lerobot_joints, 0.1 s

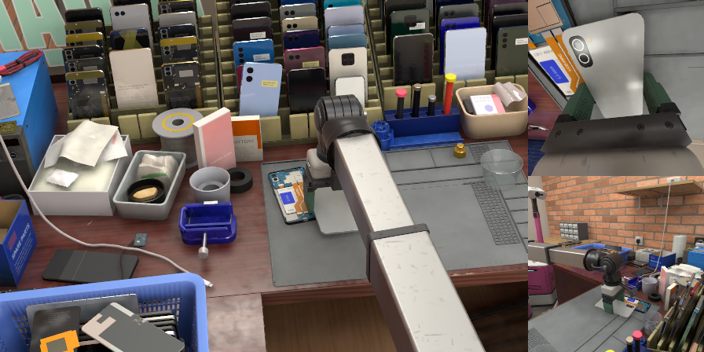R joints -51 92 248 217 4 -91 0, 558 796 21, -5 6 -100, 78 -61 -8, 78. Camera -433 4 1052, 57 55 -61, 66 -75 -7
{"j1.pos": -51.3, "j2.pos": 92.0, "j3.pos": 248.3, "j4.pos": 216.8, "j5.pos": 4.4, "j6.pos": -91.1, "j7.pos": -0.5, "grip.pos": 83}

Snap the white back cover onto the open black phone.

{"j1.pos": -51.4, "j2.pos": 92.4, "j3.pos": 248.6, "j4.pos": 217.3, "j5.pos": 4.4, "j6.pos": -91.5, "j7.pos": -0.4, "grip.pos": 73}
